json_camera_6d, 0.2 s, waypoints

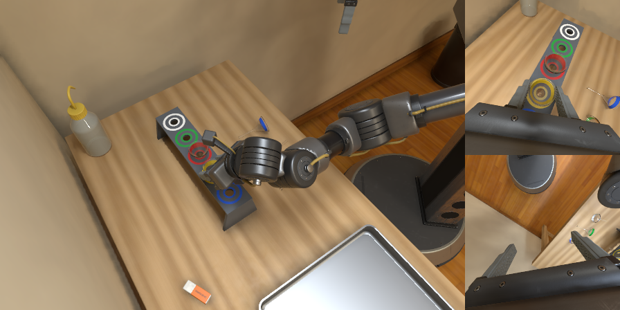R 263 -338 830, 4 56 83, -14 82 -55, 110. L -47 29 829, -48 10 87, 64 -64 42, 49. Camera 802, -4 -56 -83
{"right": {"position": [0.263, -0.338, 0.830], "rotation": [0.989, 0.092, -0.116, -0.141, 0.823, -0.550], "gripper": 0.110}, "left": {"position": [-0.047, 0.029, 0.829], "rotation": [-0.600, -0.762, -0.243, 0.644, -0.640, 0.420], "gripper": 0.049}}

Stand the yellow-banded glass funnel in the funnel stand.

{"right": {"position": [0.262, -0.338, 0.831], "rotation": [0.989, 0.092, -0.116, -0.142, 0.823, -0.550], "gripper": 0.110}, "left": {"position": [-0.047, 0.029, 0.829], "rotation": [-0.600, -0.762, -0.243, 0.644, -0.641, 0.419], "gripper": 0.070}}
